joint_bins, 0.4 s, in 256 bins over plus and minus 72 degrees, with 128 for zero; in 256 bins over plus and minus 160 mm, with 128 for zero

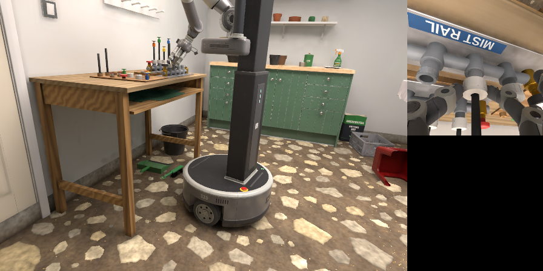R joints -37 45 -65 139 80 73 118, 494 -49 929, 41 29 -86, -50 87 5, 31, tips 0 -29 175, 30 95 176, 0 26 178, -30 99 175. Torso joints 801. Base. Camera -606 1357 999, 48 -81 -32, -85 -52 5

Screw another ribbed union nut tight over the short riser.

128 128 128 128 128 128 128 31 128 117 131 128 128 128 128 145 134 128 128 128 128 128 128 128
